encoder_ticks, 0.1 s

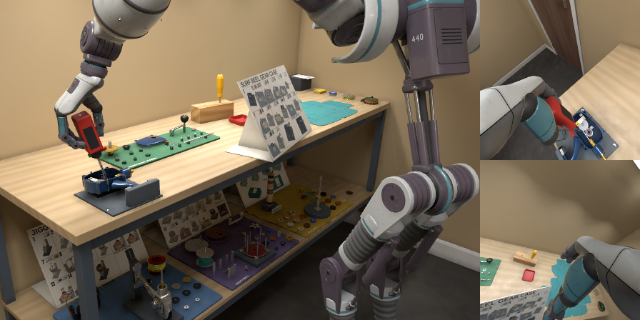R joints 119 21 -63 112 70 -114 81, 597 68 567, 0 0 -100, 100 0 0, 119, tips 21 -14 152, 30 130 154, 6 130 155. L joints 57 124 -77 105 87 -47 97, 260 846 194, 13 -29 -95, 18 -93 31, 36, tips 20 -29 153, 29 -84 154, 5 -86 154. Torso joints 500. Base. Camera -923 989 584, 83 -42 -37, -44 -90 3
3406,2286,1332,3324,2846,755,2968,119,21,-14,152,30,130,154,6,130,155,2698,3456,1166,3247,3035,1513,3148,36,20,-29,153,29,-84,154,5,-86,154,500,0,0,2048

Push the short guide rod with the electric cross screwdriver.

3406,2286,1333,3324,2846,756,2967,119,21,-14,152,30,130,154,6,130,155,2689,3460,1179,3262,3015,1503,3172,21,23,-63,142,29,-62,147,6,-72,149,500,0,0,2048
